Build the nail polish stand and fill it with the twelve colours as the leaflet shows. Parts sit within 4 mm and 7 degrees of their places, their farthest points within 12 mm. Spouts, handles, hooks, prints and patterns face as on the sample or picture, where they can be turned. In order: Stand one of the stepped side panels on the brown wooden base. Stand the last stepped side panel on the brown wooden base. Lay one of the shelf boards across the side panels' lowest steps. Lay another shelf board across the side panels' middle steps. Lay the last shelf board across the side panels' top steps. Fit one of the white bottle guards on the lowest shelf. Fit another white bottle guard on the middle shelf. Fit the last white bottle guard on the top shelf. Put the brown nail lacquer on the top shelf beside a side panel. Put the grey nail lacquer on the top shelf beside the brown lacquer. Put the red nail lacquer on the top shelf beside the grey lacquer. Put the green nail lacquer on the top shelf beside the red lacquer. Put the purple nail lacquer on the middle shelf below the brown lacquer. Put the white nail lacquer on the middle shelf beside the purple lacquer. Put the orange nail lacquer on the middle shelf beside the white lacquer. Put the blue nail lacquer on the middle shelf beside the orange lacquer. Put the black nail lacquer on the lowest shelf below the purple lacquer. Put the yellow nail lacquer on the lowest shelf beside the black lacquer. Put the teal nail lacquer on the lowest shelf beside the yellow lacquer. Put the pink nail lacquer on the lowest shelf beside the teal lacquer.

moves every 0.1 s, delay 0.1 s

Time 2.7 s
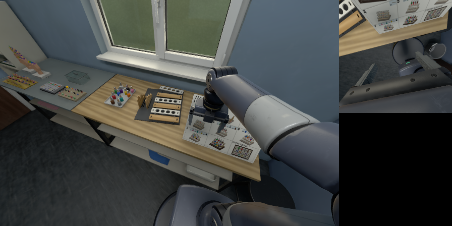C549 R536606324499600500595501469110e547524244

hold
R501497500
R501490499e500491500
R500482499e500482500
R500476500e500478500
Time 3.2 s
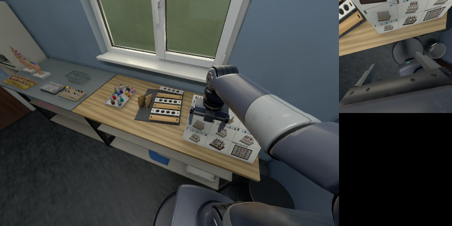C549 R536606324500600500595500469110e547525243

R501475500e500479499
R501476500e500479499
R501478500e500479500
R500482499e500479501
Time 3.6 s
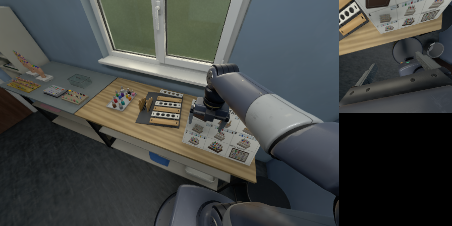C549 R536604324499600500595500469110e547525243

R500489499e500481502
hold
hold
hold
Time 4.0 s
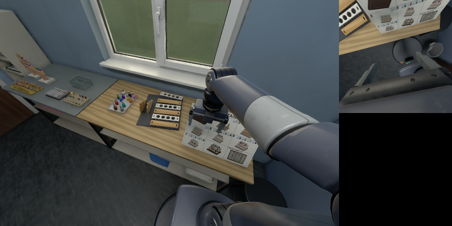C549 R536607324500600500595500469110e547524244

hold
R501499500
B501502500
B503509500
B507520500
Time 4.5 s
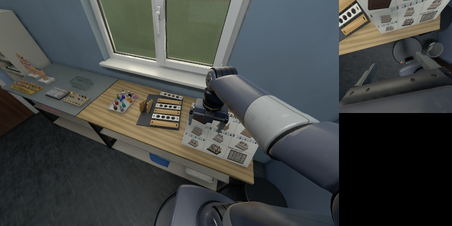C549 R536606325499600500595501469110e546524245

B511531499
B514541499
B517549499
B519556499
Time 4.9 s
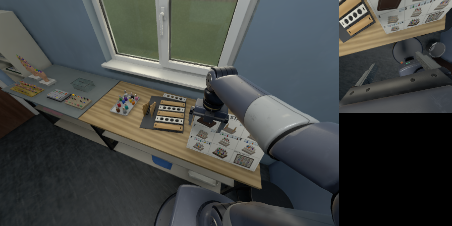C549 R536606324499600500595501469110e546524244

B521559499
B521561499
B522562499
B521560499
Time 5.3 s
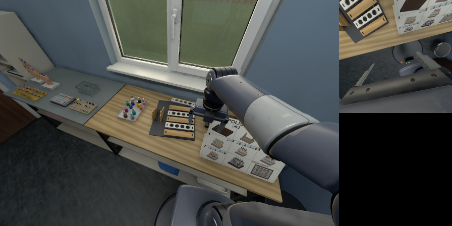C549 R536606324499600500595501469110e544524246

B519555500
B517548500
B515541499
B512532499
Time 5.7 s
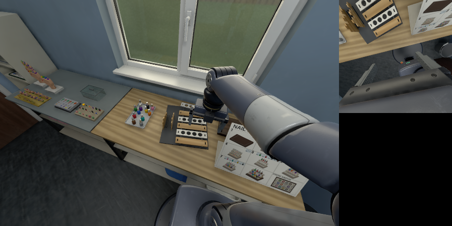C549 R536606324500600500595500469110e547524243

B507521500
B503510500
hold
hold
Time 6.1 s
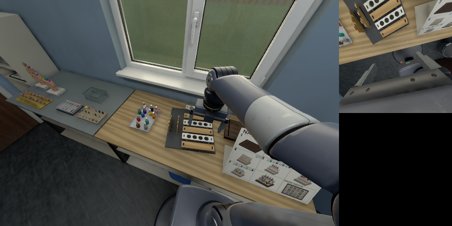C549 R537606324500600500595500469110e547524243

hold
hold
R499503504500494500460
R498508508500488500460
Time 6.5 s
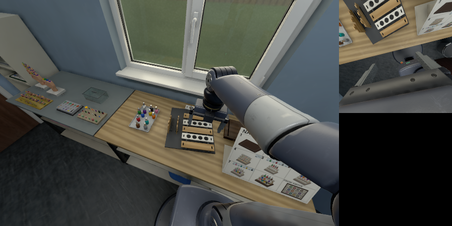C549 R536606325500600500595500470110e547524245

R497513513500481500460
R496516517500476500460
R495517519500474500460
R495517519500473500460
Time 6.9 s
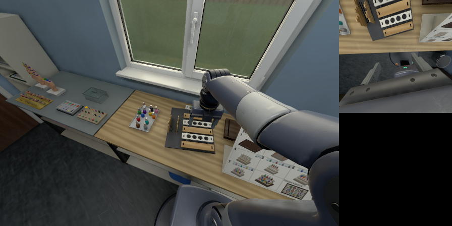C549 R534612330500600500600500495082e546524251

R495518519500472500460
R494519520500472500466
R494518520500472500500
R495518519500472500500
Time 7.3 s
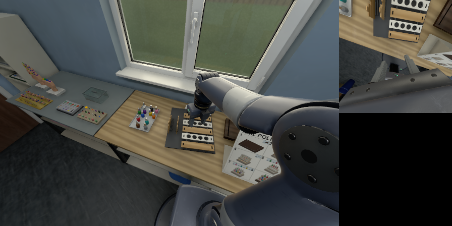C549 R532620338500600499593500536046e544525263

R495518519501472500500
R495518519501472501500
R495517519500473500500
R495518519500473500500
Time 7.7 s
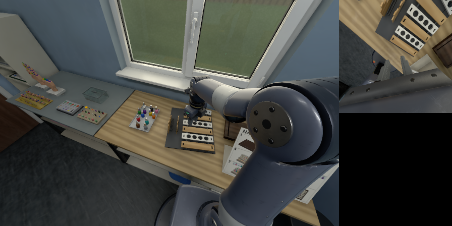C549 R529628347500600500570500571030e542529274

R494518519500472500500
R494518519500472500500
R494518519500472500500
R495517519501472501500
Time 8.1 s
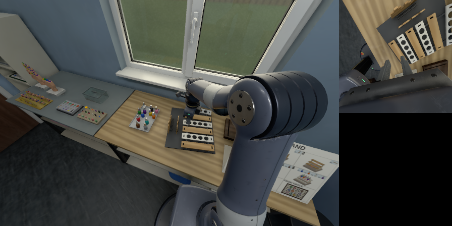C549 R526636356500600499535501594030e540533285

R495517519501472501500
R495518519500472500500
R495518519500472500500
R495517519501473500500
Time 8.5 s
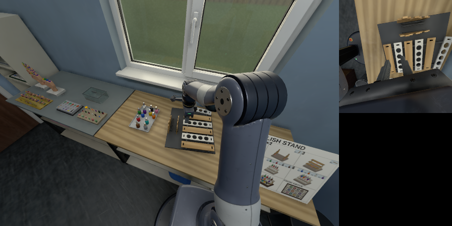C549 R523645365500600499488501599030e537541297

R495517518501473500500
R494517518500472500500
R495518519500472500500
R495518519500472501500
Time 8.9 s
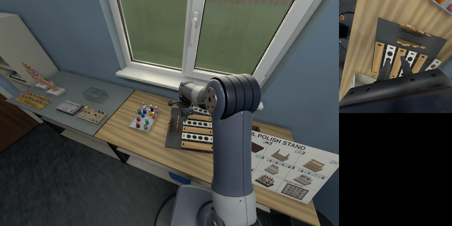C549 R520653374500600499449501586030e535548306

R495518519500472501500
R494517519501472500500
R494517519501472500500
R495517519500473500500
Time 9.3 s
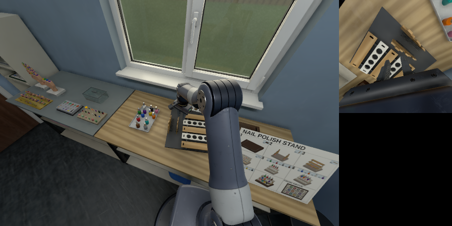C549 R518661382500600500418500557030e533557314

R495517518500474500500
R495516516500475501500
R497512512500481501500
R498507508501487500500
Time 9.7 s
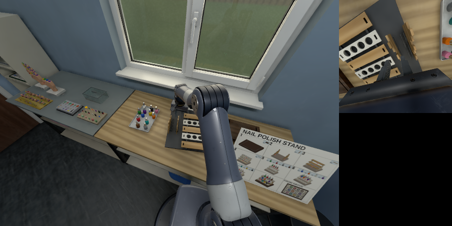C549 R515669390500600499402500522030e531567320

R499503504501493500500
hold
hold
hold
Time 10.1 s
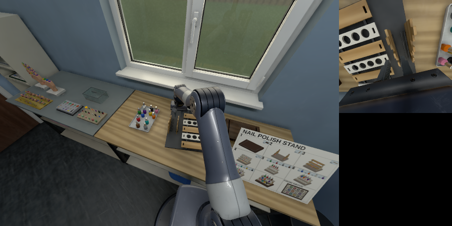C549 R515671392500600500401500513030e531568321

hold
hold
R501498497
hold
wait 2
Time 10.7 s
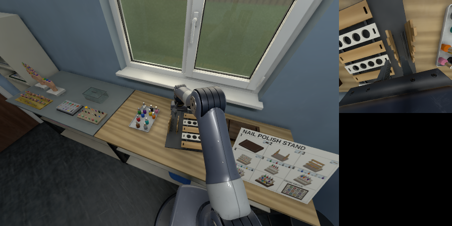C549 R515670392500600500401500514030e531567321

R500506499
R500514499
R500521498
R500523498
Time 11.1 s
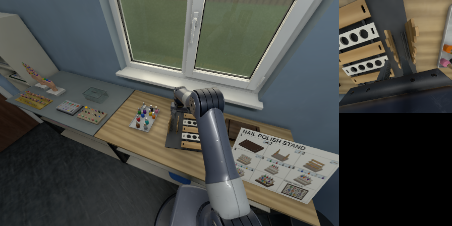C549 R515675392500600500401500514030e531569322

R500524499
R501522499
R501519499
R501514499
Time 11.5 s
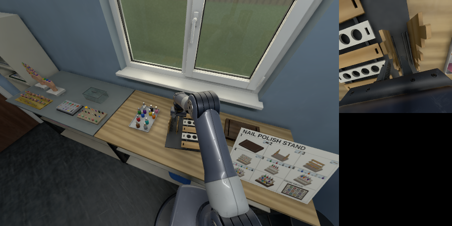C549 R515685392500600500401500514030e530575325

R500507499
R500501499500500500470
hold
hold
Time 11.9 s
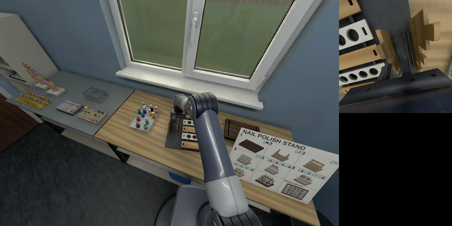C549 R515688392500600499401500514022e530578326

hold
hold
hold
R501497499
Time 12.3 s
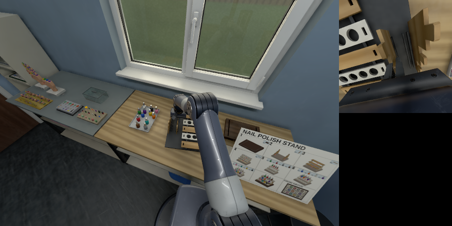C549 R515688392500600499401500514006e530578326

R501489499
R502481499
R508480498500505500500
R517485496500511500500
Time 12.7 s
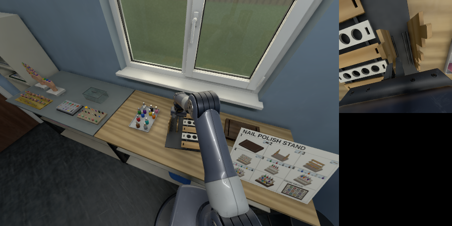C549 R516682391500600500401500516005e531574324

R528488494500519500500
R537491492500525500500
R541493492500527500500
R542495492500528500500
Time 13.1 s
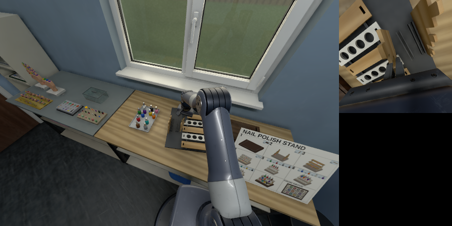C549 R531679389500600500413500549005e539568322

R542496491500528500500
R543497491500528500500
R543496492500528500500
R543497492500528499500
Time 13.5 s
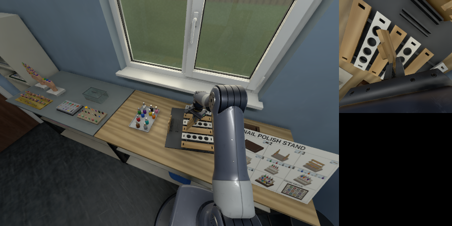C549 R549678386499600500441500581005e549565321

R543497491500528499500
R542497491500528500500
R543496492500528500500
R543496492500529500500
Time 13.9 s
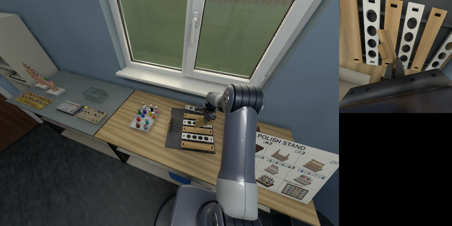C549 R568677383499600500480500598005e559563319

R542497491500528500500
R542497491500528499500
R542497492500528499500
R542497492500528500500
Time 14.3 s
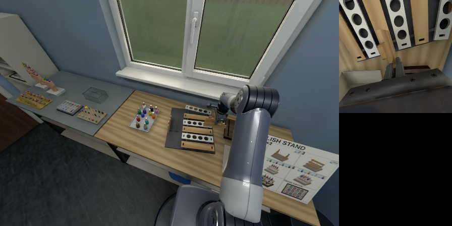C549 R584676381500600500518500598005e566563317

R543497492500529500500
R543496491500529500500
R542496492500528499500
R542497492500528499500
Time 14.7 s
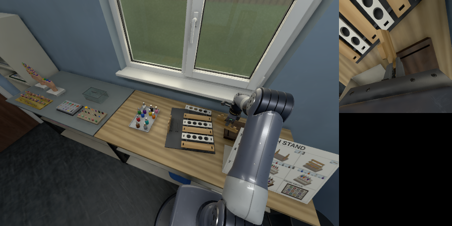C549 R602675378499600500558501582005e576565315

R542497492500528500500
R543497492501528500500
R542497492501528500500
R542497492500528500500
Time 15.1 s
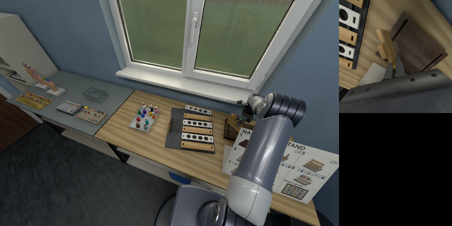C549 R623674374499600501589501546005e587569312

R542497492500528499500
R543497492500529499500
R542498492500528500500
R542501492500528500500
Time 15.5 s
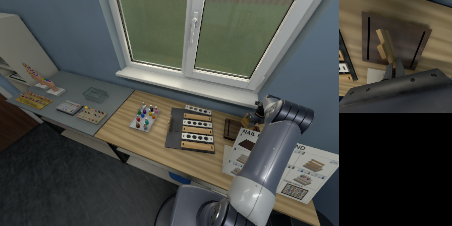C549 R640673372500600500600500510005e594574311

R540505492501527499500
R536508493501525499500
R527512495500518500500
R515514497500511500500
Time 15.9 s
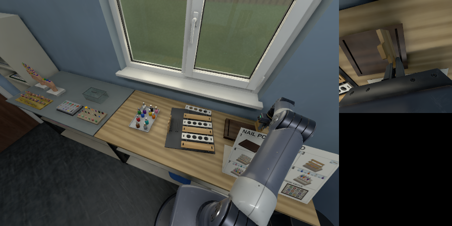C549 R657677369499600501595501469005e605588309

R506509498
hold
hold
R499499500
R499500500
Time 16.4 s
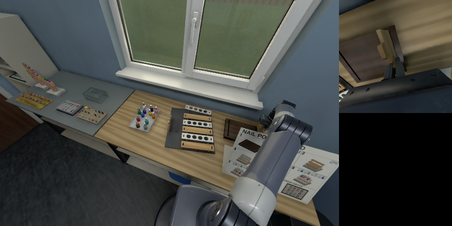C549 R659679369500600501594500465005e606591309

R499506499
R499512498
R499513498
R499511499
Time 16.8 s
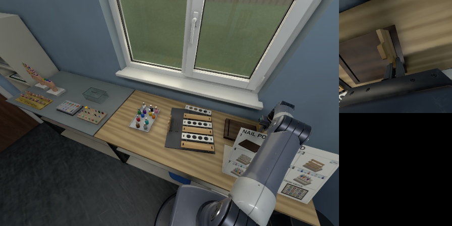C549 R659683368500600501594500465005e606593309

R499510499
R499512500
R499515500
R499518500
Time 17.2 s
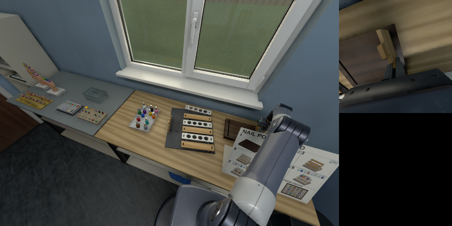C549 R659685369500600502594500465006e607593310

R500518501
R500516502
R500512503498500501500
R500509503
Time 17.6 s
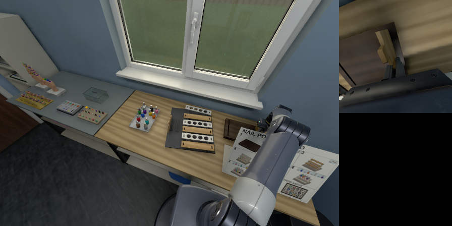C549 R659686369500600503594501465006e608593310

hold
hold
R500504503
R500498503498500501500
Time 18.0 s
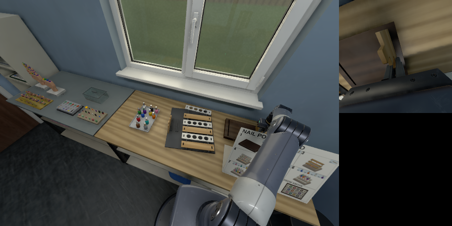C549 R659686368500600502594501465006e607593310

R500493503497500501500
R500489502
R499485501499500500500
R499485500
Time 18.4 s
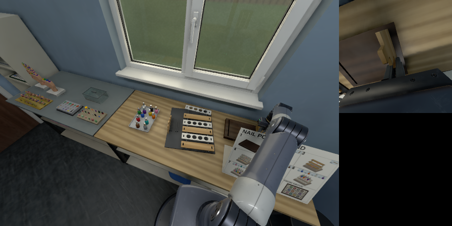C549 R659684368499600499594500465005e606594310

R499490499
hold
hold
hold
hold
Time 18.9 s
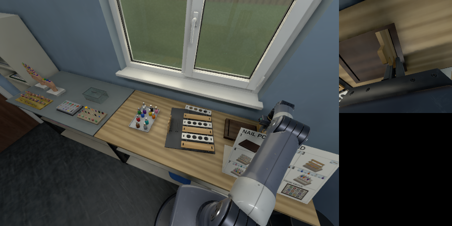C549 R659681368499600498594500465005e606593310

hold
R498500499
hold
R499499500
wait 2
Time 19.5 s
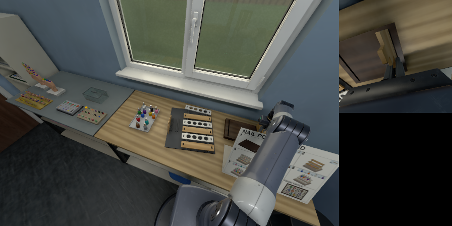C549 R658681368499600499594500465005e606592310

R500505499499500500500
R500511499
R500514499
R500513499
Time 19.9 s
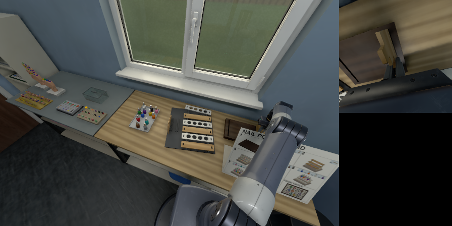C549 R659684368499600497594500465006e606596310

R499515500
R499516500500500501500
R499516500
hold
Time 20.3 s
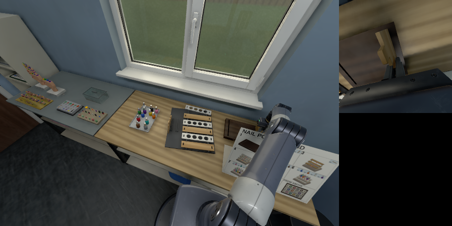C549 R659686369499600500594500466006e608596311

R499511501
R499508502
hold
hold
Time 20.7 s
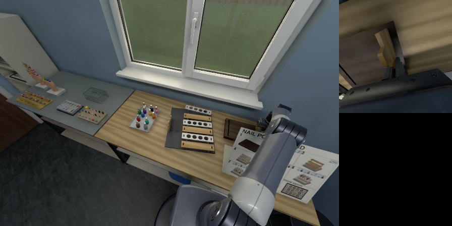C549 R659686368499600499594501465006e607596311

R500503502497500501500
R500498502
R499493502497500501500
R499488501
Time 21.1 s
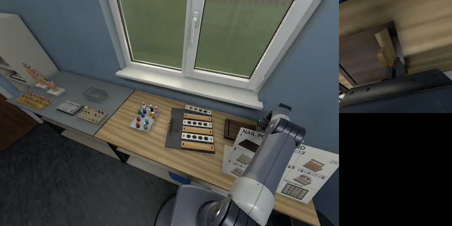C549 R659686368498600497594501465005e607597310

R499485500499500500500
R499484500
hold
R499497499
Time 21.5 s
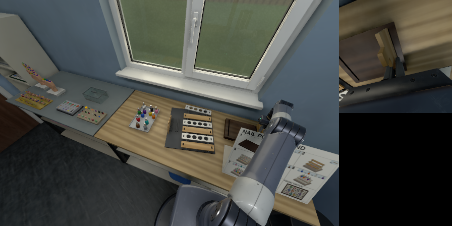C549 R659681368498600495594500465005e606596311

R499500499499500501500
hold
R500500499500500500500
R500499499
